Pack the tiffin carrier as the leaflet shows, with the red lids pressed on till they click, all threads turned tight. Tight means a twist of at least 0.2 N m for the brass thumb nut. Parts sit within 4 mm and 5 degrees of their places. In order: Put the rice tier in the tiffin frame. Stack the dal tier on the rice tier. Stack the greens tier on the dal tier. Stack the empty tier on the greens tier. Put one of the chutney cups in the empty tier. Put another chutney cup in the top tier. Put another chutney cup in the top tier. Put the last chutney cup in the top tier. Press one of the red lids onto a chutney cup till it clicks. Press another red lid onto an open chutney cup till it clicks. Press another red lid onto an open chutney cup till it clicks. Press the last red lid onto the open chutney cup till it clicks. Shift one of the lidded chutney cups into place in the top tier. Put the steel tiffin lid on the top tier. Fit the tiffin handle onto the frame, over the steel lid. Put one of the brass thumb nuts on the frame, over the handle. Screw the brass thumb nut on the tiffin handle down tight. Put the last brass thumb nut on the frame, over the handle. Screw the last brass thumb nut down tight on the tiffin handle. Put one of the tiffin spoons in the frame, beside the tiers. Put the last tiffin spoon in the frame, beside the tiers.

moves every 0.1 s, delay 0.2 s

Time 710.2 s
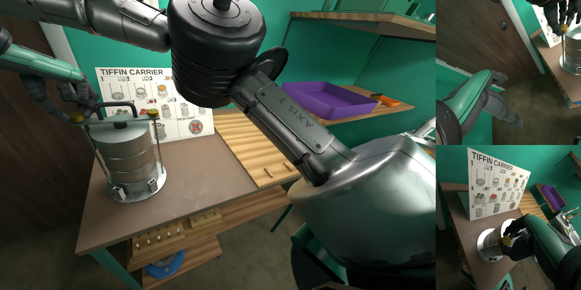C538 R425548328500600500549499587019t515530624i524564625m506564625r490542556l478541551e497509303 L395542271500600500557500418096t515512623i521394624m504394625r487393622l472396602e382544188 E465529

R500500500499461501500t499498500i500501500m500502500
R501500500499449501500t500498500i500502500m500502500e545493529
R502500499500445501500t500497500i500502500m500503500
R502499499500445501500i500502500
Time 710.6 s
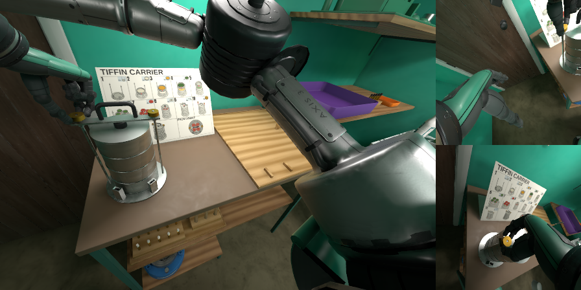C538 R425549328500600500510500599023t514528624i524565626m506566625r490541557l478540552e505508309 L395542271500600500557500418096t515512623i521394624m504394625r487393622l472396602e382544188 E465529

R501499500500445501500i500503500r500500503l501499503e543512523
R501499501499445501500t501499500i499502500r500500504
R501499500499445501500r500499503
R501500501499446501500r500501504l500500505
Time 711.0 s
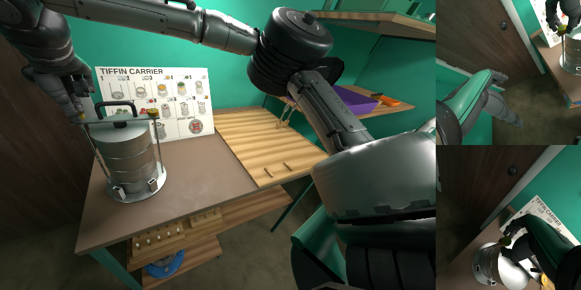C538 R425548327500600500426500568028t514525624i524568626m506569625r490541560l478540554e528511322 L395541271500600500557500418096t515512623i521394624m504394625r487393622l472396602e382544188 E465529

R501499502499446501500r500500504
R500499502499457501500e497519504
R499500501499479501500
Rr500500502l501500501
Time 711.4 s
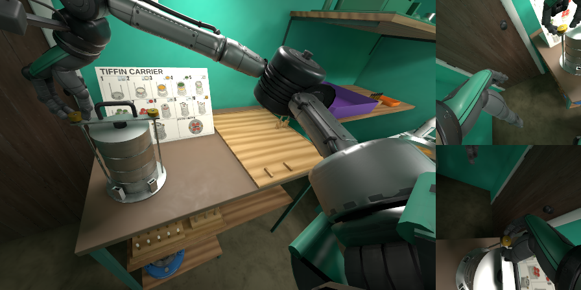C538 R426548328500600500400500500028t515525624i524569626m506569625r490541564l478539559e531522326 L395541270500600500557500418096t515512623i521394624m504394625r487393622l472396602e382544188 E465529

R501500499500500500500
R501500500
Rt500504500i500494500m501495500
R500500500500502500500r500499500
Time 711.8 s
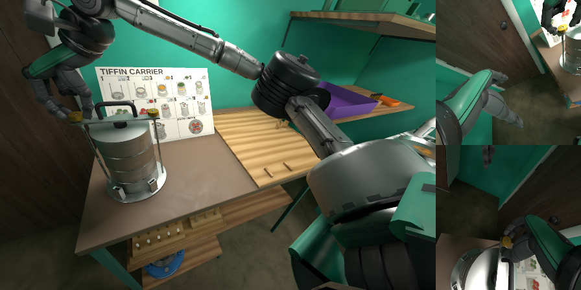C538 R426548328500600500400500495028t515525624i524569626m506569625r490541566l479539560e531522326 L395541270500600500557500418096t515512623i521394624m504394625r487393622l472396602e382544188 E465529

R500500499500505500500i500494500m500495500
R500500500500508500500t500503501i500498500m500501500
R501500500500520499500t501500500i500498499m500499499
R501500499500538499500t501507498i499495498m500495498r500500499l500500499
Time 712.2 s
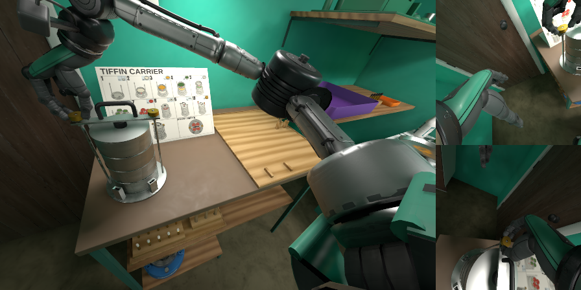C538 R426548328500600500400500500021t515528624i524564626m506565626r490540566l479539560e531522326 L395541270500600500557500418096t515512623i521394624m504394625r487393622l472396602e382544188 E465529

R500500499500550499500t501513496i499492497m499491497r500500497l500500497e495474491
R500500499500554500500
R500500500501555499500t502513496i498491498m500491497r500500497e475474483
R500500500501556499500t502515496m500491497r500500497l501501498
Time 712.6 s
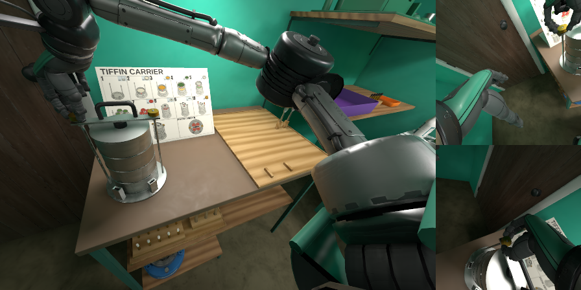C538 R425549328500600499416501555019t515530624i524563625m506565625r490540564l479539558e531515324 L395542271500600500557500418096t515512623i521394624m504394625r487393622l472396602e382544188 E465529

R500500500501556499500t502515495i498490497l501501498
R499500500500555499500r500500497l501501498e455492473
R499500500500555499500r500500497l500500498
R500500500501555499500
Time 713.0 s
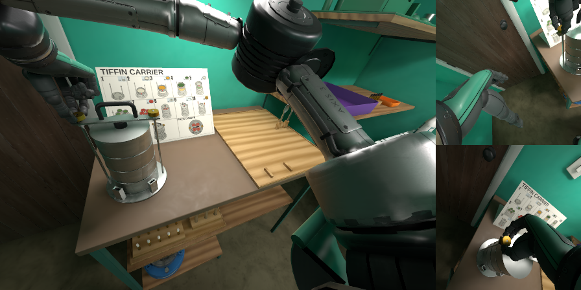C538 R425549328500600499493501600018t515530624i524562625m506564625r491540561l479540555e512506313 L395542271500600500557500418096t515512623i521394624m504394625r487393622l472396602e382544188 E465529

R500500499501543499500t502516495r500501497l500500498
R500500498500521499500
hold
Rr499501499l500501499
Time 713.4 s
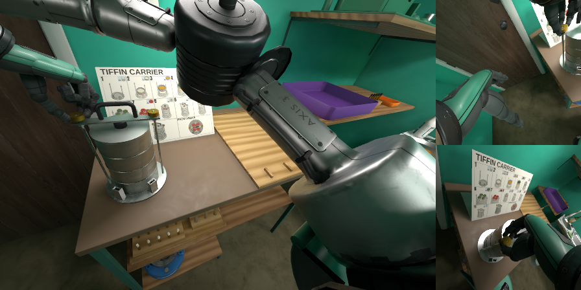C538 R425549328500600500550500587018t515530624i524562625m506564625r491540558l479540553e498509304 L395542271500600500557500418096t515512623i521394624m504394625r487393622l472396602e382544188 E465529

hold
R500500499500496501500t500508498i499495499m500496499
R500500499500491501500t499500500i500499500m500499500r501499500l500499501e510494506
R500500499499477500500t500499500i500501500m500501500
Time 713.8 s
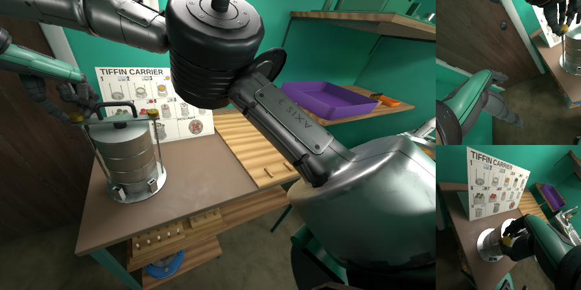C538 R425549328500600500551500586018t515530624i524562625m506564625r490541557l478541552e496509302 L395542271500600500557500418096t515512623i521394624m504394625r487393622l472396602e382544188 E465529

R501500499499460500500t500498500i500501500m500502500
R501500499499449501500t500498500i500502500m500502500e547493530
R501499500500445501500t500497500i500502500m500502500
R502499500500445501500i500503500
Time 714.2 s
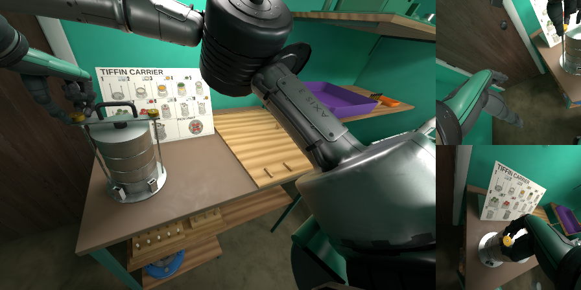C538 R425549328500600500510500599022t515528624i525564626m506567626r491540557l478540553e505507309 L395542271500600500557500418096t515512623i521394624m504394625r487393622l472396602e382544188 E465529

R502499500499445501500e544513524
R501499500499445501500i500501500
R501499500499445501500i499502499r500499502l500500502
R501499501499445501500i499501500r499501505l501499504
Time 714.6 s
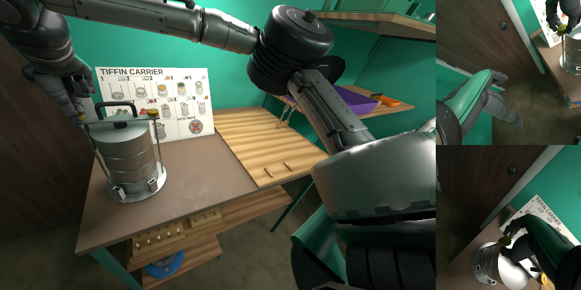C538 R425548327501600500427501568027t515526624i525567626m506568626r491540557l478540553e528511322 L395541270500600500557500418096t515512623i521394624m504394625r487393622l472396602e382544188 E465529

R500499502499445502500r499500505e506526509
R500499502499457502500t500499500
R500499501500479502500r500500502l500500502
R500500500500494501500r500500502
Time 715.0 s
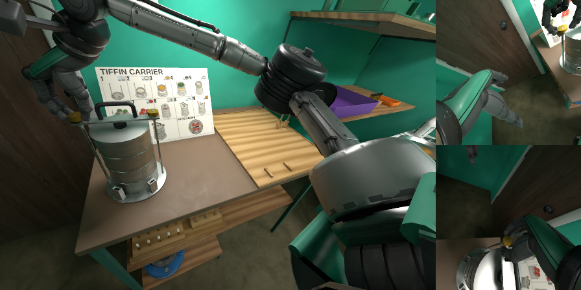C538 R426549328500600500400500506028t515526624i524568626m506569626r490540562l479539556e531520326 L395542271500600500557500418096t515512623i521394624m504394625r487393622l472396602e382545188 E465529

Rr500500502l500500502
Rr500500502
Rt500503501i500494500m501494500r500500503l500500502
R500500500500502499500
R500500499500505499500t500504501i500494500m500494500
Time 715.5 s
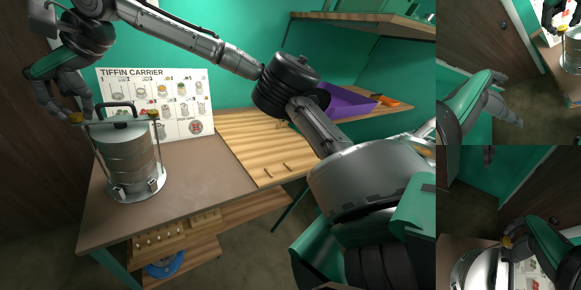C538 R425549328499600500400499495028t515525624i524568626m506569626r490540564l479539559e531522326 L395542271500600500557500418096t515512623i521394624m504394625r487393622l472396602e382544188 E465529

R501500499500509500500t500505500i500498499m500499499
R501500500500520500500t500504499i500497499m500497499
R501500499500538499500t501511497i499494498m500493497r500500498l501500498
R500500499500550499500t502516495i498491498m499489496r500500497e495471490
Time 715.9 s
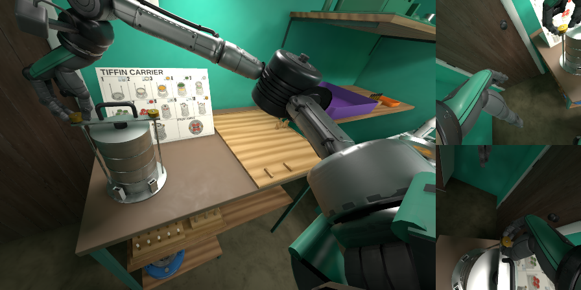C538 R425549328500600500400500502021t515528625i524563626m506565626r490540566l478539560e531521326 L395542271500600500557500418096t515512623i521394624m504394625r487393622l472396602e382544188 E465529

R500500499500554499500t502512496l501500497
R500500500501555499500t502514496m499489496r500500497l501500497
R500501500501556499500t502515495i499490497m500488495r500500497
R500500500501556499500t501517495r500500497l500500498e459484475
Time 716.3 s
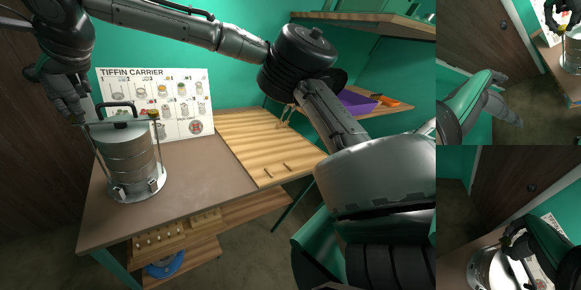C538 R425549328500600499422501563018t515531624i524563626m506565626r490540564l479539558e529512323 L395542271500600500557500418096t515512623i521394624m504394625r487393622l472396602e382544188 E465529

R500500500500555499500r500500497l500500498
R500500499500555499500r500500497l500500498
R500500499500555499500t501516495i498493497m499490496l500501498
R500500499501543499500t502517494i498492497r499501498l500501498e460508471
